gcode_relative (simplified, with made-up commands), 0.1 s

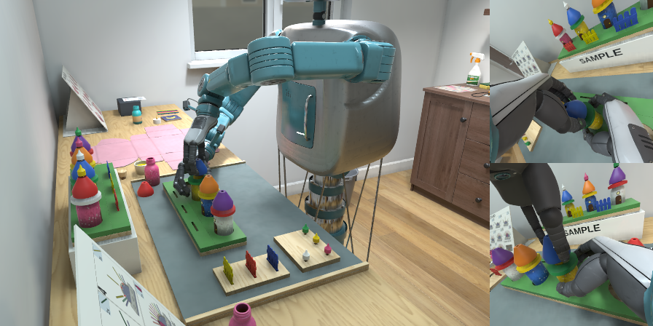R 493 84 62, 0 86 -50, 100 0 0, 48, tips 15 16 124, 21 79 126, 4 79 125. L 494 85 125, 0 3 -100, -65 -76 -2, 41, tips 15 -18 124, 21 -73 125, 4 -74 125. Base. Camera 753 1012 520, -37 -85 -37, -92 40 -1

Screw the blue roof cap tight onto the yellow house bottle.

T1 G91 G1 X0.0 Y0.0 Z0.0 A0.0 B0.0 C0.0 S49.6
T2 G91 G1 X-0.1 Y0.0 Z-1.2 A0.0 B0.0 C0.0 S25.9
